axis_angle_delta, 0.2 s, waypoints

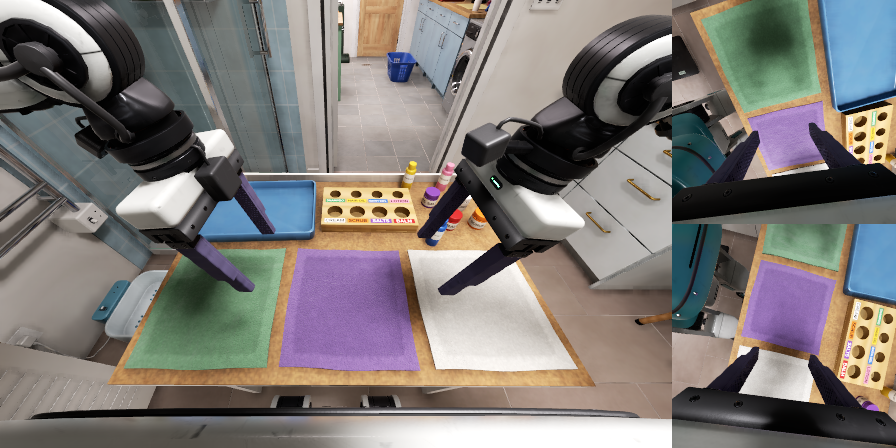R 335 -162 165, 0 21 -98, 100 7 1, 91. L 334 123 180, -2 -21 -98, 99 -12 1, 91. Base. Head 0 50. Camera 147 0 472, 64 0 -77, 0 -100 0

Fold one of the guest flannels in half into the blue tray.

right position: 0.0 0.0 -0.6; rotation: 0.00 0.20 -0.98 2.5; gripper: 8.6
left position: 0.0 -0.5 -1.0; rotation: -0.19 -0.13 0.97 0.3; gripper: 8.6
base: 0.0 0.0 0.0
head: 0.4 0.0
